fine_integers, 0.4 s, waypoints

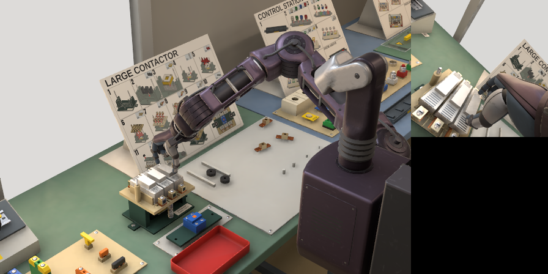R 539 18 121, 0 0 -100, 100 0 0, 31, tips 13 9 105, 13 69 106, 6 37 62, -8 33 56, -18 33 51. Base. Camera -394 896 979, 58 -63 -52, -74 -67 -1
53912,1831,12114,-22236,-22192,55,3123,1261,931,10463,1279,6946,10564,553,3682,6199,-837,3350,5566,-1792,3291,5055,0,0,0

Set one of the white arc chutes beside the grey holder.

53906,1841,11029,-22287,-22250,-70,1187,1261,1755,10356,1276,5845,10453,553,3683,6086,-855,3360,5503,-1730,3295,5001,16,13,-2
